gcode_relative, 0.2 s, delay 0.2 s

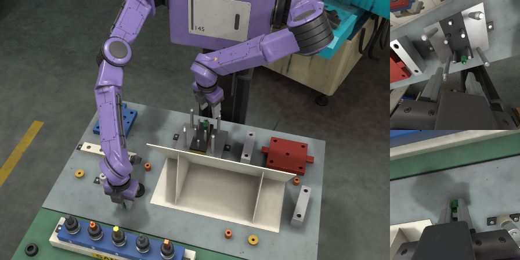R 640 -169 846, 0 0 -100, 0 -100 0, 14. L 286 19 971, -12 7 -99, -51 -86 0, 48. Base. Camera 1202 211 1975, -62 -17 -77, -26 97 0

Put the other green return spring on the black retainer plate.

T1 G91 G1 X0.0 Y0.0 Z0.0 A0.0 B0.0 C0.0 S0.0
T2 G91 G1 X3.4 Y8.8 Z1.8 A-0.3 B-0.4 C-8.0 S48.1
